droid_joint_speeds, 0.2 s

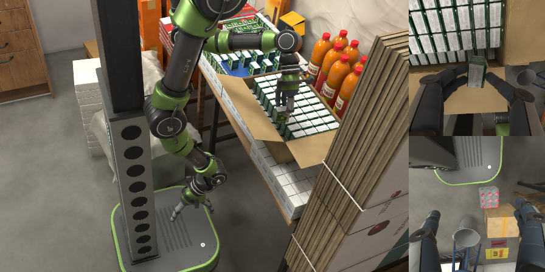R joints 1 -24 59 -1 -75 -1, 57 -222 700, 0 0 -100, 100 0 0, 126, tips 0 -75 146, 12 74 147, -12 74 147. L joints -40 8 98 33 -84 123, 409 -125 1053, 3 1 -100, -17 -99 -1, 29, tips 0 23 145, 12 -23 147, -12 -23 147. Torso joints 842. Base. Camera -231 -987 1976, 26 64 -72, 94 -33 5

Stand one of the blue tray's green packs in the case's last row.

[-0.02, 0.00, 0.00, 0.01, 0.00, 0.01, 0.00, 0.000, 0.000, 0.000, 0.000, 0.000, 0.000, 0.000, 0.000, 0.000, -0.22, 0.17, -0.27, -0.19, 0.46, 0.60, 0.89, 0.000, 0.000, 0.000, 0.000, 0.000, 0.000, 0.000, 0.000, 0.000, 0.000, 0.000, 0.000, 0.00]
